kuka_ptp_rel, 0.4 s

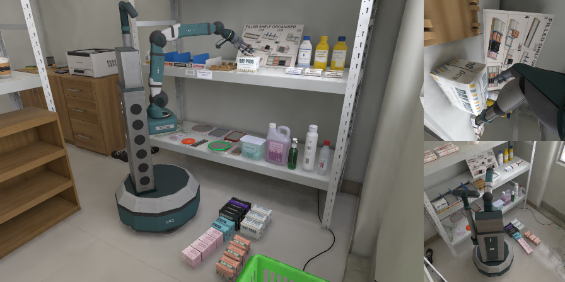R joints 6 -2 89 33 -64, 620 -88 1054, 49 -60 -63, 77 63 0, 95, tips 15 -9 124, 21 101 126, 4 103 125. Torso joints 323. Base. Camera -311 -1660 1253, 36 84 -40, 92 -40 -1

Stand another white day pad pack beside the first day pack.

PTP_REL {A1 -0.08, A2 -1.22, A3 6.95, A4 -6.92, A5 -1.01}
